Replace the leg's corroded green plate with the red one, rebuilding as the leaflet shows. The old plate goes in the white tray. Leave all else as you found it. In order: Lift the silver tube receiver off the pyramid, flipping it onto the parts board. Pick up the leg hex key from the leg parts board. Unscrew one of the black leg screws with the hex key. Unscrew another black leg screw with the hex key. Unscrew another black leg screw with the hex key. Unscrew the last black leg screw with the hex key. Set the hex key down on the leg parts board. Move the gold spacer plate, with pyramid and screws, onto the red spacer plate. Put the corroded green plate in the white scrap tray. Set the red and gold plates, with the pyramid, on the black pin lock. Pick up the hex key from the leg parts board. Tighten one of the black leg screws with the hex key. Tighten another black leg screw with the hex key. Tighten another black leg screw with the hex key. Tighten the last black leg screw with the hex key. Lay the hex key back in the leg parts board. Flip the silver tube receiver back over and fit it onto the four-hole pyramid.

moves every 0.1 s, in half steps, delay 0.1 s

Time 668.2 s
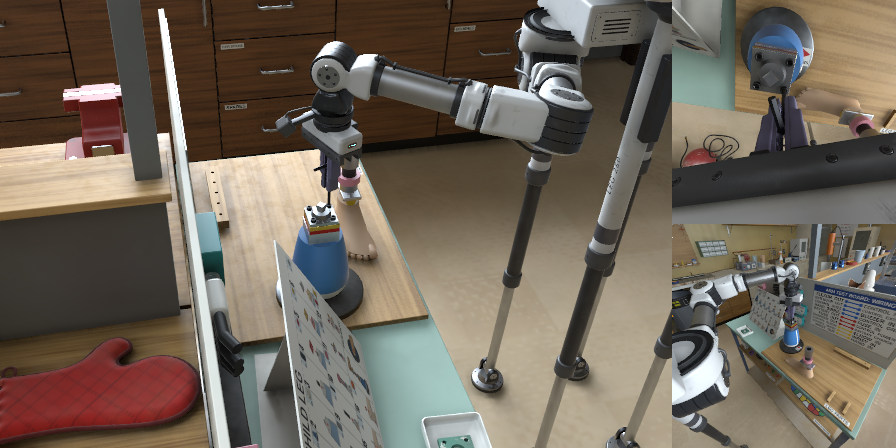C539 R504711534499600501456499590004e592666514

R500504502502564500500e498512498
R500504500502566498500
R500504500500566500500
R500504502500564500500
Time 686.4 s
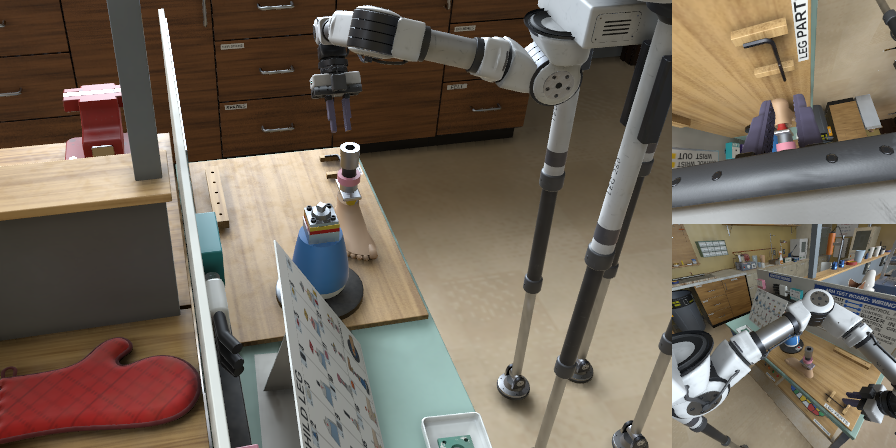C539 R515747639514577437598500521022e528666594

R502496498 B469533500
B464538500
B462540499
B462540499
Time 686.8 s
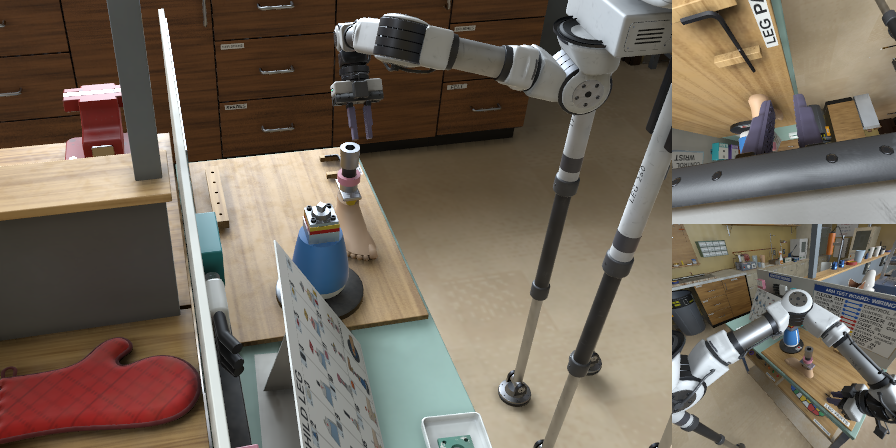C539 R530747629514577437598500521022e544666583

B465537500
B470532500
B477525500
B485516500
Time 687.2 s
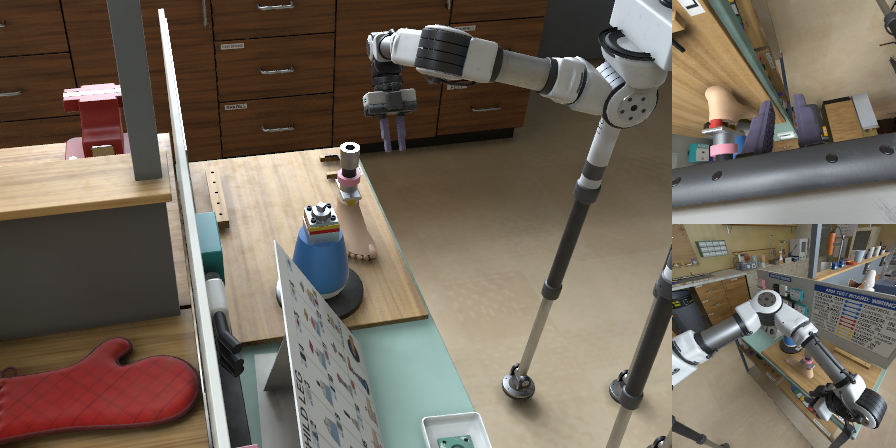C539 R547747617513577437598500521022e559666573

hold
hold
hold
hold
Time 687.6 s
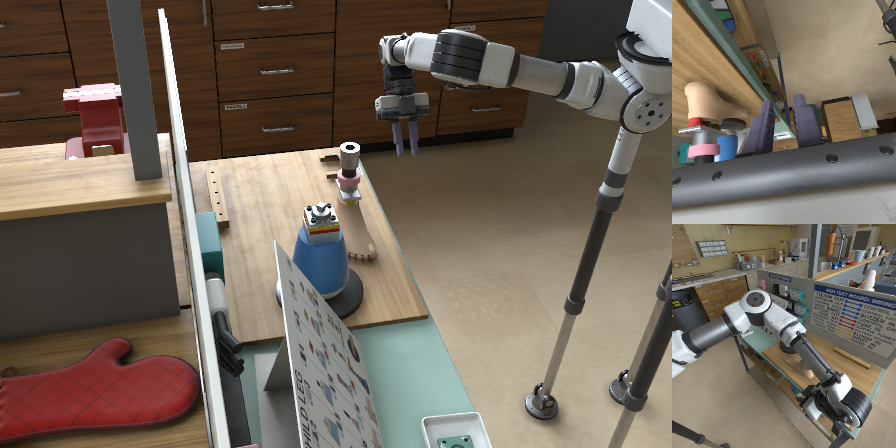C539 R550747615513577437598500521022e561666571

hold
hold
hold
R482474488486524509540
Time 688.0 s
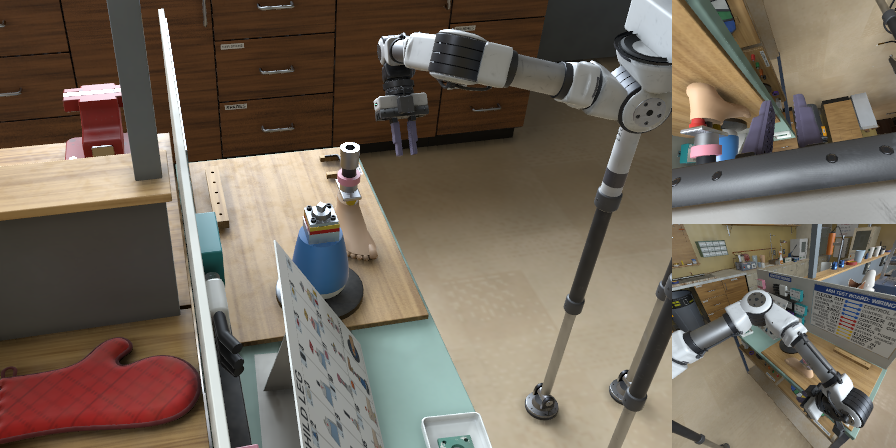C539 R550747615514577437598500521022e561666571

R467448474472548516540
R455428470464564523540e520434529
R453428469462568525540e525428526
R453424471462568525535
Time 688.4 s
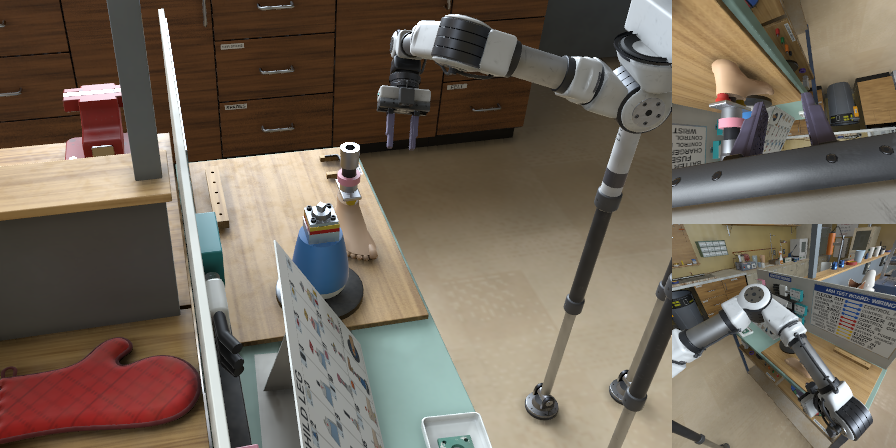C539 R543737611483564425598512488052e564654576

R455424474460568524500
R454424478460568524500e524448485
R454426478462568525500e518464463
R455434472462566525500e514478437
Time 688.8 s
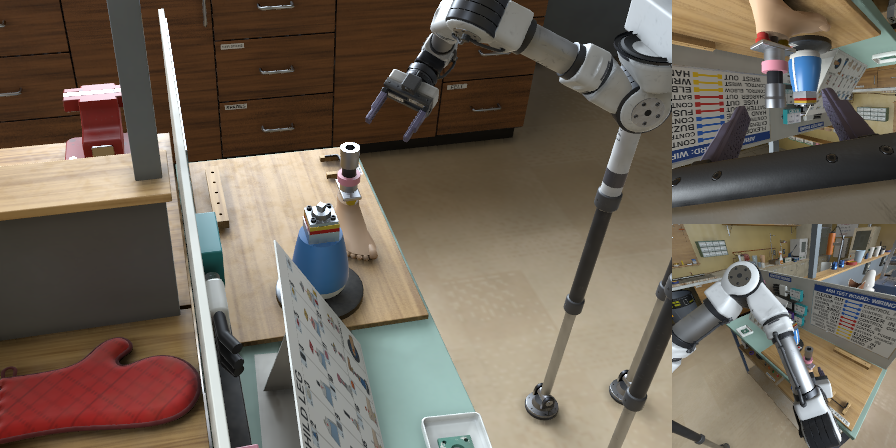C539 R533720605434534433574517435080e569644573

R455446464462566525500e514488417
R456472449464564523500e513502401
R458494438469558522500e516510389
R467510436474546517500e517520395
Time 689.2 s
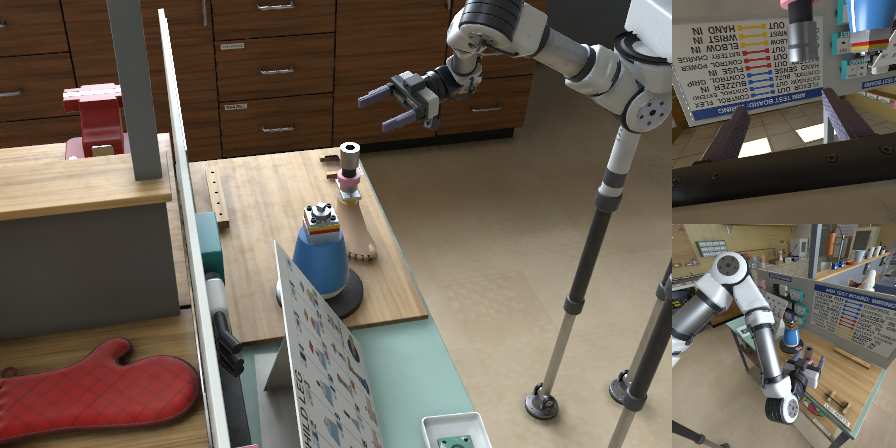C539 R524713595407509464537507407080e572643555

R475514447481536512500e519524410
R486510470488520508500e512516445
hold
R500500500500502502500
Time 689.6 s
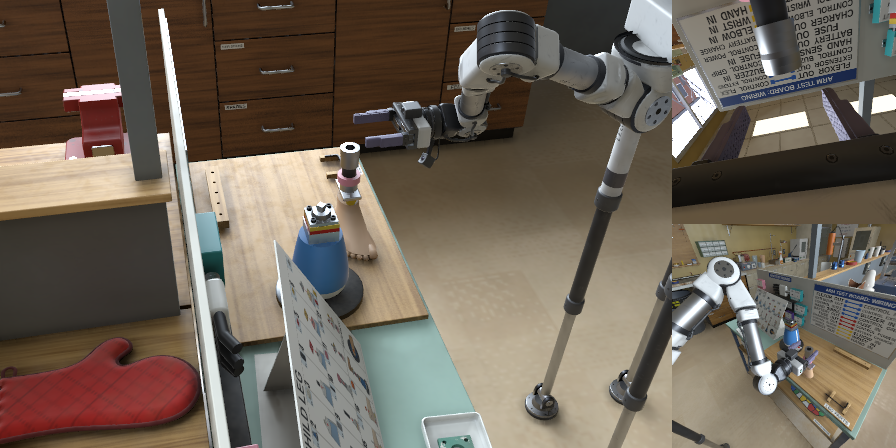C539 R520715588402500479521499402080e575646543

hold
hold
R498500500
R490510498e496518491
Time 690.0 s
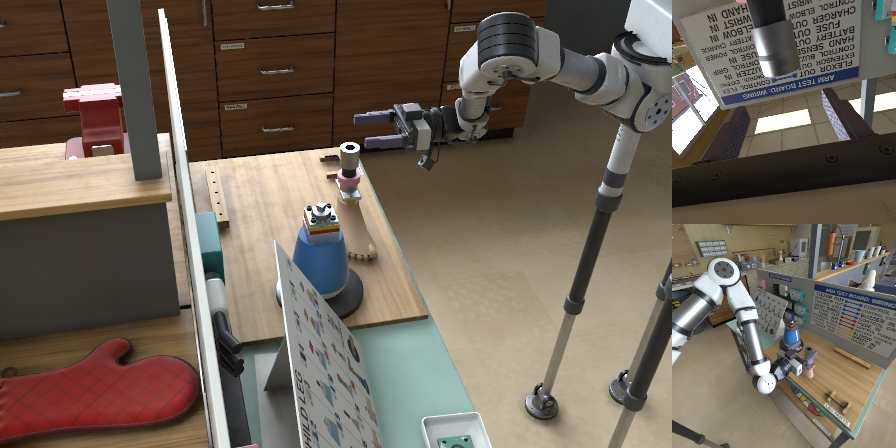C539 R520715588402500479521500402080e575646542

R479530493e488550469
R470546487e488578452
R465554484e491588447
R466550487e496584452
